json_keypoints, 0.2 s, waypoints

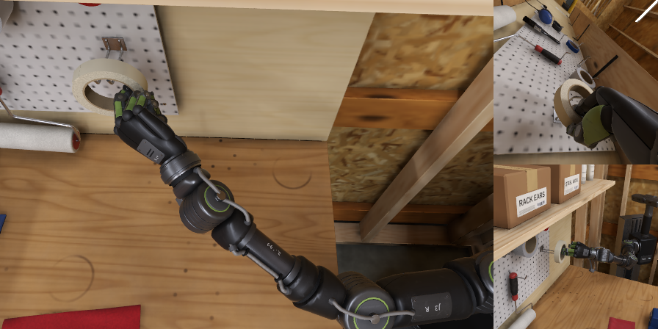R 337 -760 305, -64 -77 -1, 67 -55 50, 10, tips 15 38 112, 25 63 113, 8 66 114, -12 48 55, -26 46 51. Camera 488 -360 806, -34 -34 -88, -73 69 2
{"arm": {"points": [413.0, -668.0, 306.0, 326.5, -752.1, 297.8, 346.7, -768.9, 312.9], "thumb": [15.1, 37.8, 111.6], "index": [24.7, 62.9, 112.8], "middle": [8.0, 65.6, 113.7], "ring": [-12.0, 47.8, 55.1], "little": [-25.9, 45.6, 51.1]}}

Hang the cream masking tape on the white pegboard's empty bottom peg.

{"arm": {"points": [396.8, -685.0, 304.5, 313.1, -771.4, 299.9, 326.3, -782.5, 309.9], "thumb": [21.0, 66.6, 96.6], "index": [24.0, 50.2, 109.0], "middle": [5.5, 47.7, 105.7], "ring": [-12.0, 47.1, 55.2], "little": [-25.7, 44.9, 51.1]}}
